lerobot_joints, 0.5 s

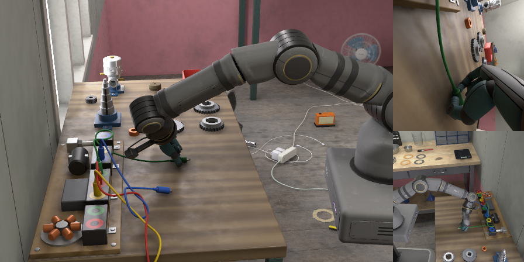R joints -19 56 -13 63 -28 86 86, 520 -16 0, -46 -10 -88, 21 -98 0, 4, tips 14 26 90, 15 48 91, 5 37 55. Torso joints 504. Camera 371 1163 645, 9 -90 -43, -100 -9 0
{"j1.pos": -18.5, "j2.pos": 56.5, "j3.pos": -12.9, "j4.pos": 63.3, "j5.pos": -27.7, "j6.pos": 85.7, "j7.pos": 85.7, "grip.pos": 4, "thumb_x.pos": 14.5, "thumb_y.pos": 26.4, "thumb_z.pos": 90.0, "index_x.pos": 15.4, "index_y.pos": 48.5, "index_z.pos": 91.2, "middle_x.pos": 5.5, "middle_y.pos": 36.5, "middle_z.pos": 54.9, "t1.pos": 503.9}

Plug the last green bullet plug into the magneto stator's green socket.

{"j1.pos": -19.4, "j2.pos": 52.3, "j3.pos": -13.6, "j4.pos": 64.2, "j5.pos": -28.2, "j6.pos": 87.7, "j7.pos": 84.9, "grip.pos": 0, "thumb_x.pos": 14.8, "thumb_y.pos": 30.1, "thumb_z.pos": 88.6, "index_x.pos": 15.5, "index_y.pos": 44.6, "index_z.pos": 89.0, "middle_x.pos": 5.5, "middle_y.pos": 37.5, "middle_z.pos": 52.7, "t1.pos": 503.9}
